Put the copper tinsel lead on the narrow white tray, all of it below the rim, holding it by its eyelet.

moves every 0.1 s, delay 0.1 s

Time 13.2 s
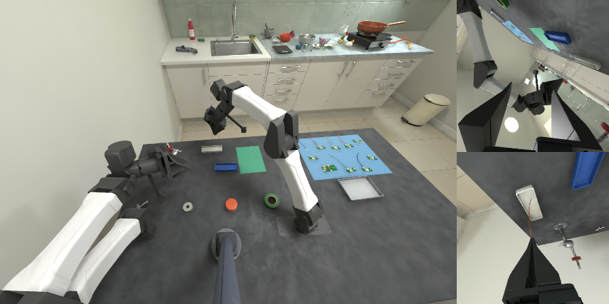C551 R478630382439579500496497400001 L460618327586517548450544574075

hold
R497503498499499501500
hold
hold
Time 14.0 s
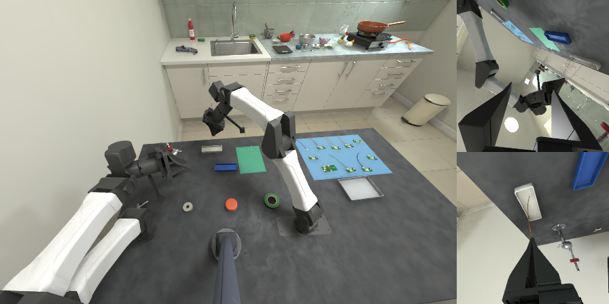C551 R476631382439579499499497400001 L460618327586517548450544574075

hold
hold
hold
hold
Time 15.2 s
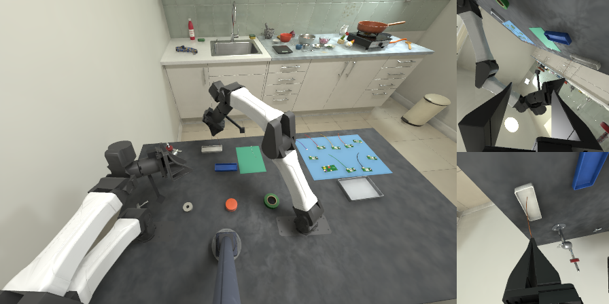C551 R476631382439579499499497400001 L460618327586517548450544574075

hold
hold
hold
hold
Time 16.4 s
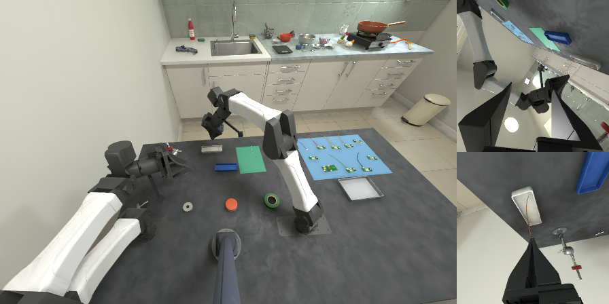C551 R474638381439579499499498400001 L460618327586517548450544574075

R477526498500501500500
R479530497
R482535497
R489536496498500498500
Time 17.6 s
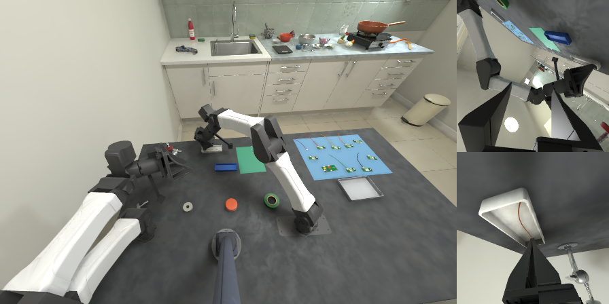C551 R463656380438578499499498400001 L460618327586517548450544574075

R500509499499501498510
R500509499499501498508
hold
hold
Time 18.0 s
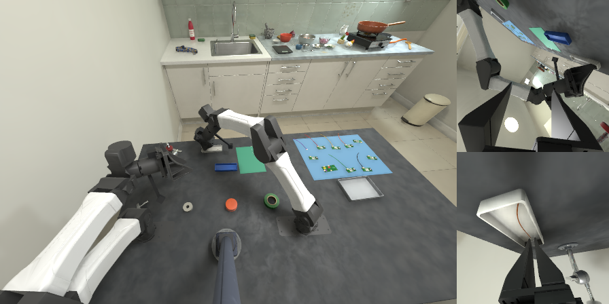C551 R463656380438578499499498400007 L460618327586517548450544574075

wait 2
R501503499500500499500
R502494501500500500500
R503483501501500500500
R504471500501500501500
R506459502502500503517
R509449503
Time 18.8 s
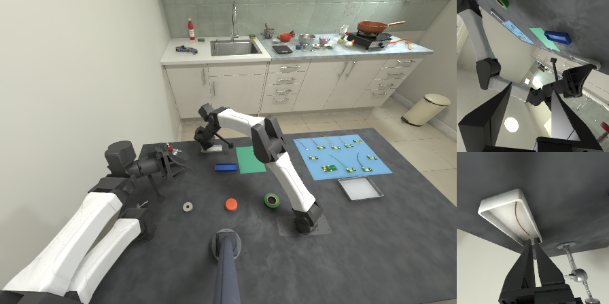C551 R465652379439579499498497400007 L460618327586517548450544574075

R513445503503499503540
R518446502503499503536
R521451501502499502529
R523458499
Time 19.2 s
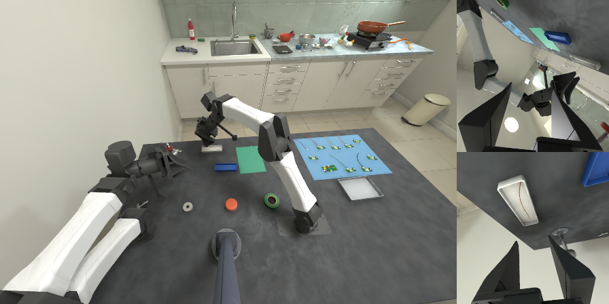C551 R469638380438578500499499400060 L460618327586517548450544574075

R518467499
R513475498
R506482499
hold
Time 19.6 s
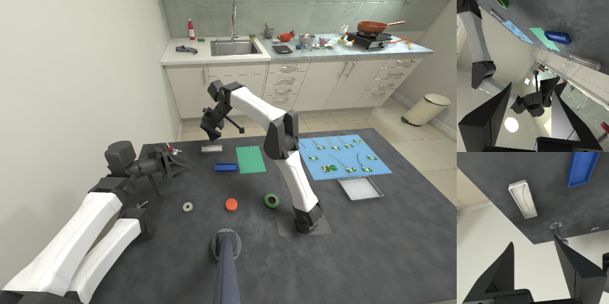C551 R476628380438578499499498400075 L460618327586517548450544574075

hold
hold
hold
hold
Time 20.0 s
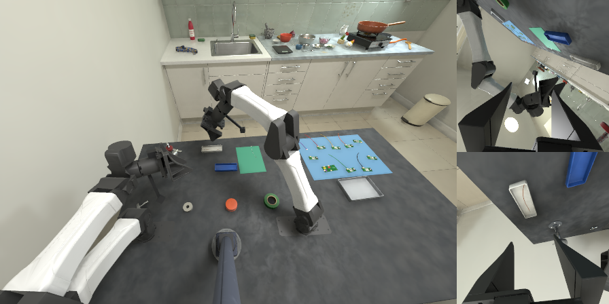C551 R477628379438579499499498400075 L460618327586517548450544574075

hold
hold
hold
hold
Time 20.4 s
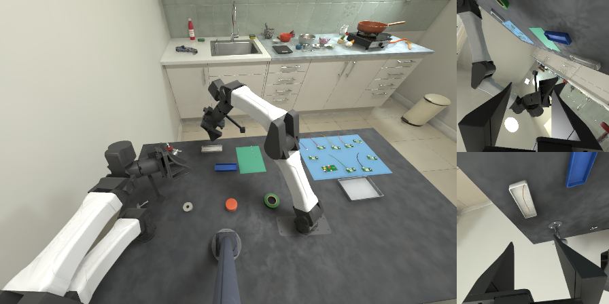C551 R477628379438579499499498400075 L460618327586517548450544574075

done
